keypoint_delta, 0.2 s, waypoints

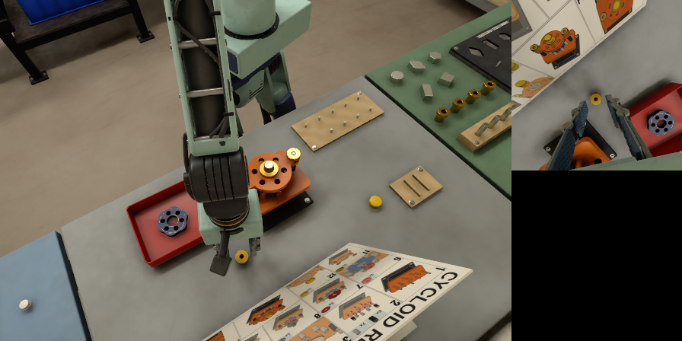R -59 623 208, 0 100 -1, -99 0 -15, 42. Base. Camera 682, -3 85 53, 100 4 0

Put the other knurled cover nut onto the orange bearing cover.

R502507500499501502499501502
